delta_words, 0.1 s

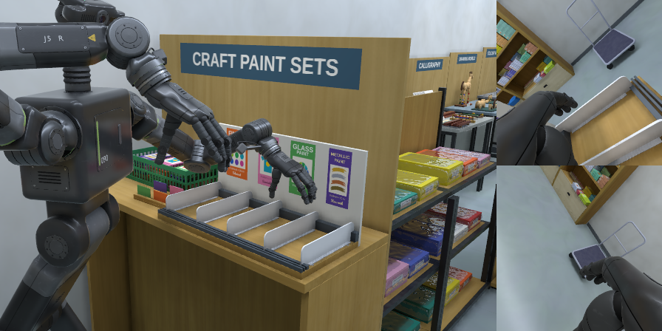R -94 209 799, 0 100 0, 98 0 -18, 96, tips 15 -12 123, 21 106 124, 4 106 125, -13 107 122, -28 104 102. L 130 454 1319, 15 99 -1, -76 12 64, 96, tips 15 19 119, 21 -109 122, 4 -111 123, -12 -112 119, -28 -109 99. Base. Camera 613, 0 26 97, 100 -2 0

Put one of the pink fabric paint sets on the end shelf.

R right 0 L left 59 up 2 away 38 tipaway 1 ccw 2 tipright 2t500493502i500506502m500504501r500501500l500501501 B500500500
